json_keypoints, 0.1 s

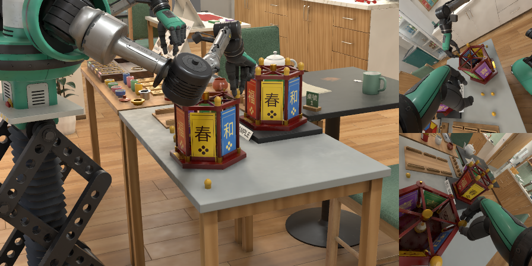R 554 -137 980, 0 0 -100, 85 52 0, 14, tips 14 31 125, 24 59 126, 6 61 126, -10 43 56, -22 42 51. L 500 151 1066, -1 0 -100, -11 99 0, 20, tips 15 -23 124, 15 -71 126, 6 -44 74, -10 -41 66, -22 -39 60. Base. Camera -449 -1445 1398, 52 79 -32, 83 -56 -3
{"right": {"points": [553.7, -137.1, 1099.8, 539.3, -145.4, 979.8, 568.0, -127.7, 979.8], "thumb": [14.4, 31.3, 124.6], "index": [23.9, 59.3, 125.6], "middle": [6.1, 60.8, 125.7], "ring": [-10.0, 42.8, 55.6], "little": [-21.9, 42.0, 50.8]}, "left": {"points": [500.6, 151.1, 1186.5, 497.5, 171.1, 1066.5, 501.8, 131.3, 1066.4], "thumb": [15.2, -22.5, 124.1], "index": [15.2, -71.2, 125.5], "middle": [5.8, -43.8, 74.3], "ring": [-9.6, -40.5, 65.5], "little": [-21.5, -39.3, 59.6]}, "base": [0.0, 0.0, 0.000]}

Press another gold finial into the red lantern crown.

{"right": {"points": [553.7, -137.1, 1098.7, 538.5, -145.8, 978.6, 568.7, -127.2, 978.7], "thumb": [14.5, 30.3, 124.6], "index": [24.0, 60.1, 125.6], "middle": [6.1, 62.3, 125.8], "ring": [-10.0, 41.7, 56.7], "little": [-21.6, 42.0, 50.8]}, "left": {"points": [500.6, 151.1, 1186.5, 497.4, 171.2, 1066.5, 501.7, 131.3, 1066.5], "thumb": [15.3, -22.4, 124.1], "index": [14.9, -71.4, 125.5], "middle": [6.2, -43.5, 73.9], "ring": [-9.7, -40.7, 64.8], "little": [-21.4, -39.3, 59.7]}}
